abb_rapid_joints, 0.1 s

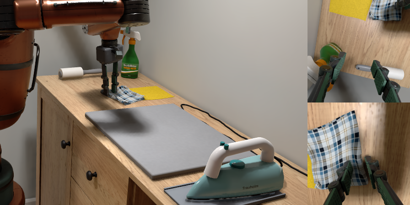R joints 97 41 -93 115 83 -69 -11, 540 -7 859, 10 3 -99, -95 -29 -11, 30. L joints 113 55 -92 89 114 -85 -36, 662 180 1067, 0 0 -100, -100 -1 0, 58. Torso joints 348. Camera -244 -1626 1431, 50 81 -32, 86 -49 10
T_ROB_R: MoveAbsJ [96.6,41.1,-93.1,115.5,83.0,-68.9,-11.2], vmax, fine, tool0;
T_ROB_R: g_MoveTo 30.2;
T_ROB_L: MoveAbsJ [112.7,55.3,-92.0,88.6,114.2,-85.5,-36.0], vmax, fine, tool0;
T_ROB_L: g_MoveTo 58.2;
Set_torso [348.3];

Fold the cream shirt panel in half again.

T_ROB_R: MoveAbsJ [98.2,40.2,-91.3,113.0,86.5,-70.3,-13.2], vmax, fine, tool0;
